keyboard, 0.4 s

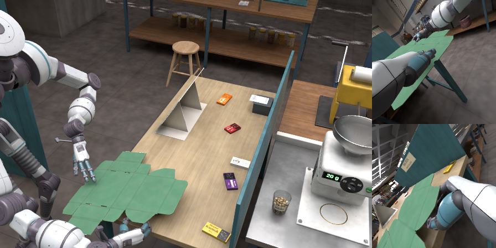R -171 1316 1045, 9 28 96, 100 1 -10, 47, tips 21 20 154, 30 89 155, 6 85 155. L -494 1395 1405, 14 96 -23, -49 26 83, 34, tips 73 -128 92, 38 -177 119, 5 -188 128. Base. Camera 2135, 2 60 80, 100 -3 0

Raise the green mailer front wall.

R> x17 thumb 0 8 0 index 0 -8 0 middle 0 -6 0 L> d40 r19 s48 q13 middle 1 -2 -2
